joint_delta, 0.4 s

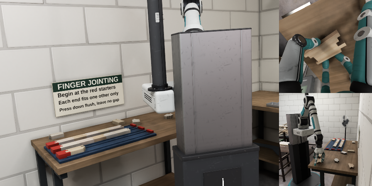R joints 20 43 112 0 24 -58, 507 -159 29, 0 0 -100, 78 63 0, 47, tips 0 -32 147, 102 -33 138, 19 26 147, -18 26 146, -104 -33 137. Torso joints 785. Base. Camera -995 413 439, 98 -16 -15, -17 -98 -7

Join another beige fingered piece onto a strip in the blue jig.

R486438535499526515485t500505498i503498498m498496499r501496499l504501502 B500500500
